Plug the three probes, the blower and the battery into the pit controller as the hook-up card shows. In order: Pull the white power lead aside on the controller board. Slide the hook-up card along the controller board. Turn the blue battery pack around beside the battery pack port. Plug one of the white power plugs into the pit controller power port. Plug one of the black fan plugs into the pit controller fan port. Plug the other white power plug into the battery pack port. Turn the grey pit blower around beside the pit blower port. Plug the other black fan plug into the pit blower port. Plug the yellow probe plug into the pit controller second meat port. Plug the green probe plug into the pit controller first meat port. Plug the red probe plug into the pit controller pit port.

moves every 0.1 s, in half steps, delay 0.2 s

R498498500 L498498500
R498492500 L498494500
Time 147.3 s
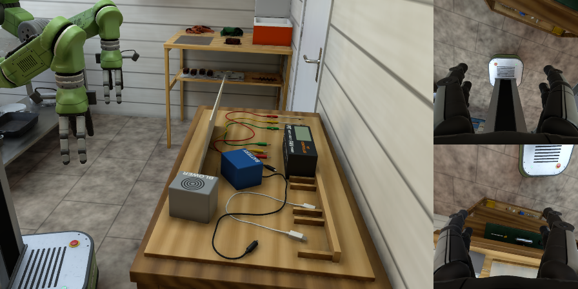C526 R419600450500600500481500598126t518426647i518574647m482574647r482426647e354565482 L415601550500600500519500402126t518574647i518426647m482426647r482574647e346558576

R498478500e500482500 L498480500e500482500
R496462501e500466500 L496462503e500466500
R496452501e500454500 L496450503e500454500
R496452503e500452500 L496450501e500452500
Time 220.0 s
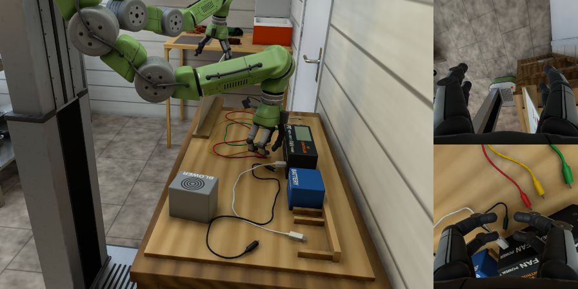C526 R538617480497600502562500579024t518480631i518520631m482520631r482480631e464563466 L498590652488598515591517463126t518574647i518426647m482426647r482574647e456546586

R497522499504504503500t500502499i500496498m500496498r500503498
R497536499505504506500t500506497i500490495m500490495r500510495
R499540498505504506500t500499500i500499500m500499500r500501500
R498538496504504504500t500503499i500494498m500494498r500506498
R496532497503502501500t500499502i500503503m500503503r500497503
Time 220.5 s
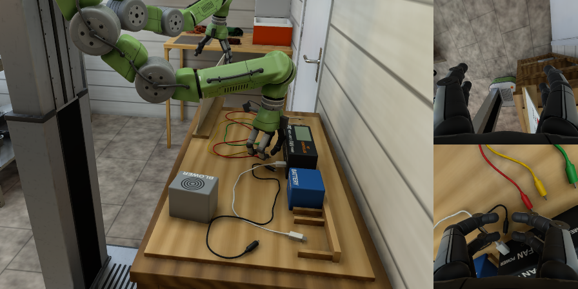C526 R537622480494600505564500577014t518484629i518514628m482514628r482486628e465563465 L498590652488598515591517463126t518574647i518426647m482426647r482574647e456546586

R495524498t500501500i500498500m500497500r500502500
R496518500t500499501i500504502m500504502r500496503
R497510499
Rr500495503
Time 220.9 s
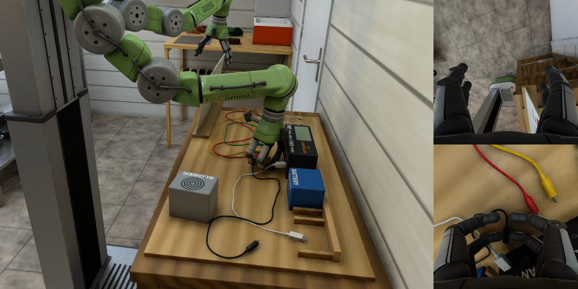C526 R537628480492600506565500576013t518484630i518513629m482513630r482487629e465563465 L498590652488598515591517463126t518574647i518426647m482426647r482574647e456546586

hold
hold
hold
Rt500506500i500495500m500495500r500504500
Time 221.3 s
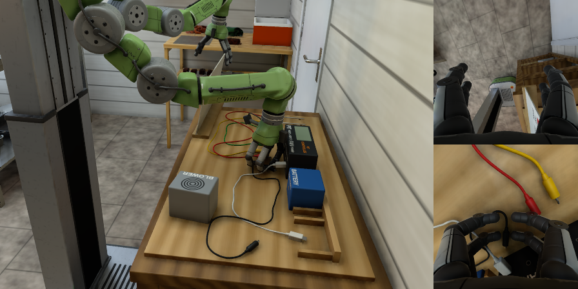C526 R537629480493600506565500576017t518484630i518516630m482516630r482484631e465563465 L498590652488598515591517463126t518574647i518426647m482426647r482574647e456546586

Rr500505500
Ri500495500m500495500r500505500
R499500498t500503500i500495500m500495500r500505500
Rt500503500i500495500m500501500r500501500
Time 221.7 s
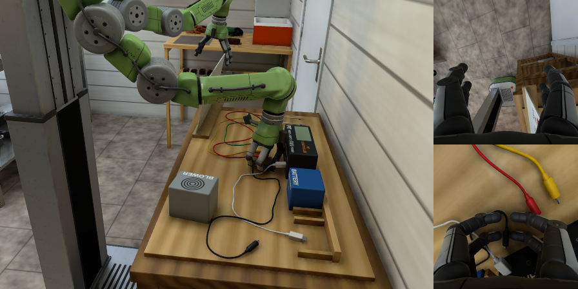C526 R537629480493600506565500576008t518489630i518513630m482513631r482486631e465563465 L498590652488598515591517463126t518574647i518426647m482426647r482574647e456546586

Ri500495500m500501500
Rt500503500i500495500
Rt500504500i500495500
Ri500495500
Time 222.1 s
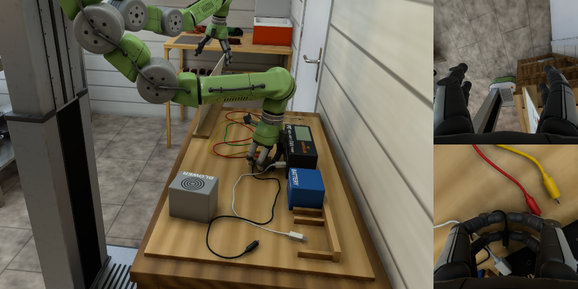C526 R537629480493600506565500576000t518492630i518507631m482513631r482487631e465563465 L498590652488598515591517463126t518574647i518426647m482426647r482574647e456546586

Rt500504500i500494500
Rt500505499i500494499
hold
Rt500506499
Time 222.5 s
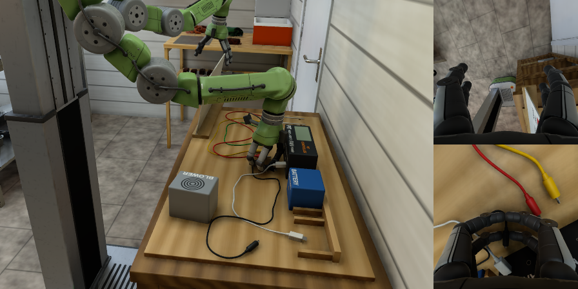C526 R538629480493600506565500576000t518493632i518505632m482513631r482487631e465563465 L498590652488598515591517463126t518574647i518426647m482426647r482574647e456546586

Rt500503497i500493496m500496498r500504498
Rt500509493i500485490m500488493r500512493
Rt500513489i500478483m500481488r500519488
R495496498t500515488i500476481m500480487r500520487
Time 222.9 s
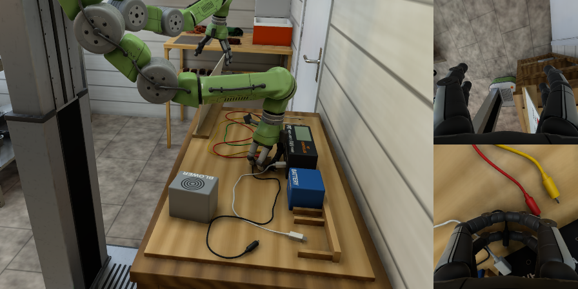C526 R537629480493600506565500576000t518494632i518505633m482512630r482488630e466563465 L498590652488598515591517463126t518574647i518426647m482426647r482574647e456546586

R488488499
R482480500500496500500i500477482
R479478502498492501500
R481480503494478505500
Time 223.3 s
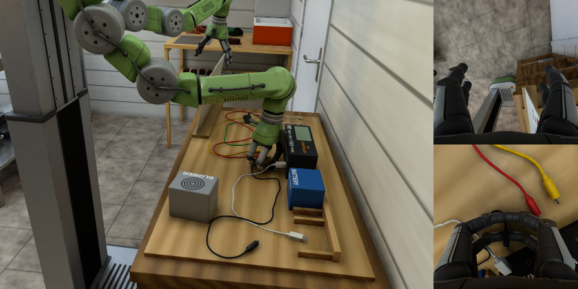C526 R536628480493600506565500576000t518495631i518505632m482510629r482490629e464564465 L498590652488598515591517463126t518574647i518426647m482426647r482574647e456546586

R481482503488458513500
R483482502481444516500
R483484502479436515500
R485486501479444513500
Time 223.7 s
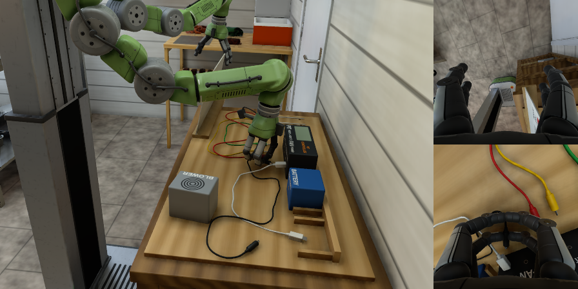C526 R532624481487599498547508588000t518495631i518505632m482510629r482490629e465562468 L498590652488598515591517463126t518574647i518426647m482426647r482574647e456546586

R487490500486460507500
R490494498491478504500
R494498496496490502500
hold
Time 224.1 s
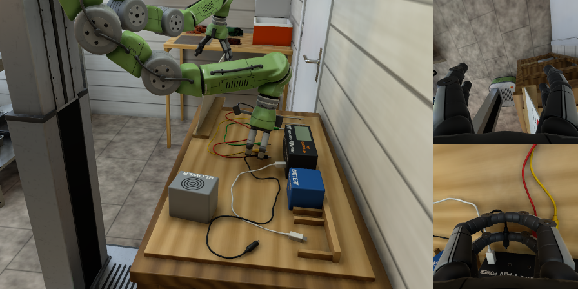C526 R530622481483597480513522597000t518495631i518505632m482510629r482490629e466560472 L498590653488598515591517463126t518574647i518426647m482426647r482574647e456546586

hold
hold
hold
R497498499
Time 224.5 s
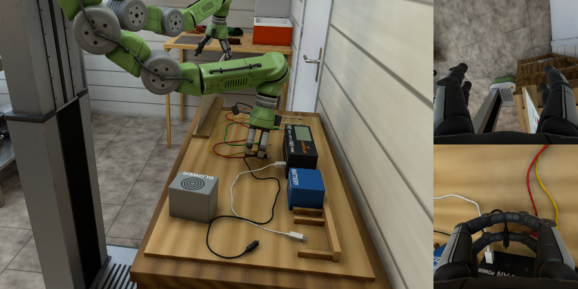C526 R530622480483596479511523597000t518495631i518505632m482510629r482490629e466560472 L498590652488598515591517463126t518574647i518426647m482426647r482574647e456546586

hold
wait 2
R508498498
R521496496499500498500t501510492i500482487m500486492r500514492
R531494495498500496500
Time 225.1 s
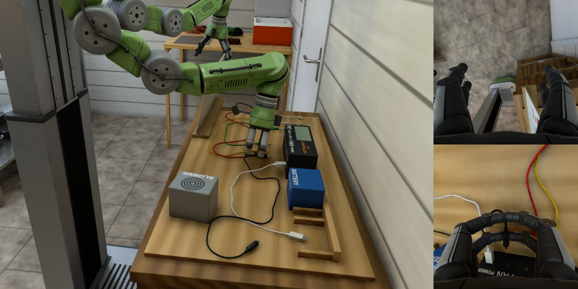C526 R530622481483596479511523597000t518495631i518505632m482510629r482490629e466559472 L498590652488598515591517463126t518574647i518426647m482426647r482574647e456546586

R536496495498500496500t500514489i500477482m500481488r500519488
R534500496
R525502496501500497500
R515502495
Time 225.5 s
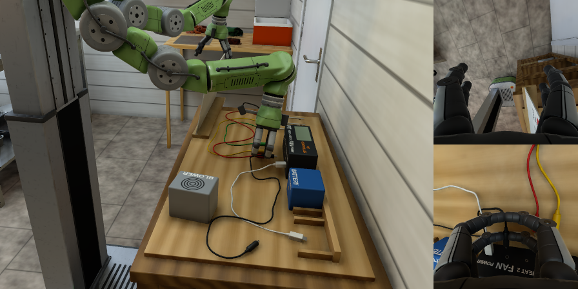C526 R537622480485596478511524596000t518495631i518504631m482510629r482490629e473555473 L498590652488598515591517463126t518574647i518426647m482426647r482574647e456546586

R511500495
R510498497
R510498497
R510498497
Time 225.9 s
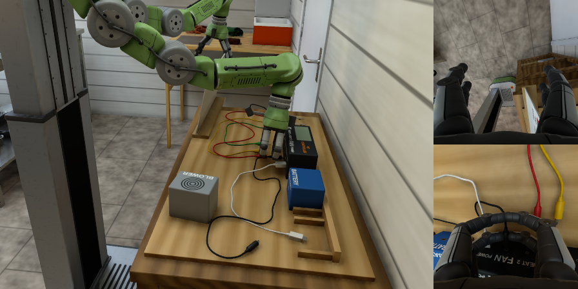C526 R541622480485596478511523597000t518495631i518504631m482510629r482490629e476553474 L498590652488598515591517463126t518574647i518426647m482426647r482574647e456546586

R510498497
R507496496
hold
hold
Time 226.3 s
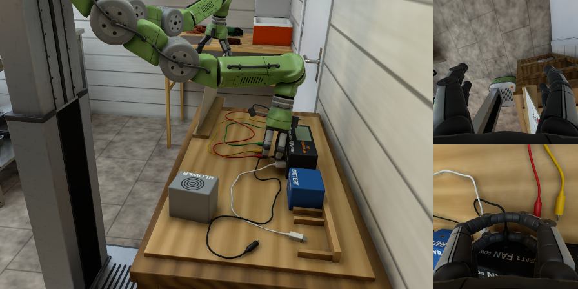C526 R542622480485597478512523597000t518495631i518504631m482510629r482490629e477552474 L498590652488598515591517463126t518574647i518426647m482426647r482574647e456546586

hold
hold
R505496497
R510496497
R512496496
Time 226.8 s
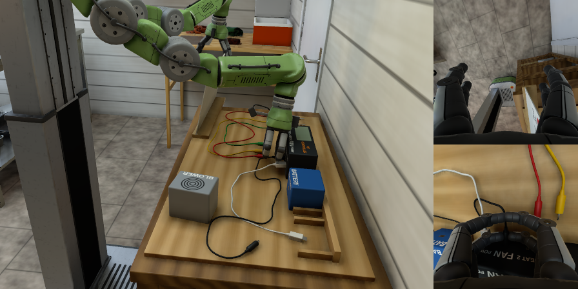C526 R543622479485597478511523597000t518495631i518504631m482510629r482490629e477551474 L498590652488598515591517463126t518574647i518426647m482426647r482574647e456546586

R512496496
hold
hold
hold
